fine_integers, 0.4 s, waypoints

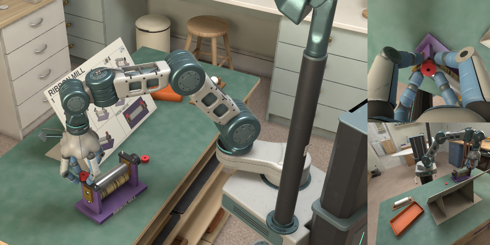R 379 515 136, 0 0 -100, 5 -100 0, 34, tips 0 -26 157, 27 0 158, 0 27 158, -27 0 158. Base. Camera -579 1028 1090, 59 -55 -59, -67 -74 2
37944,51526,13585,-31402,-848,-73,3418,0,-2641,15722,2688,0,15752,0,2676,15776,-2690,0,15771,0,0,0

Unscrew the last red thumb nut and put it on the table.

37947,51529,13511,-31404,-915,-78,2379,0,-2241,15722,2188,0,15752,0,2076,15776,-2090,0,15771,14,0,2
